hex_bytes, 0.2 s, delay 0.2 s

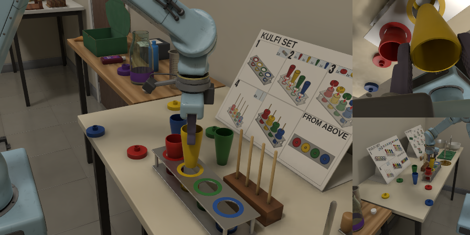R 36 351 674, 0 100 0, -6 0 -100, 45. Camera 496, 0 44 90, 100 -1 0

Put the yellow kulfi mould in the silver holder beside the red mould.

7F87F98F880181D81D6CA
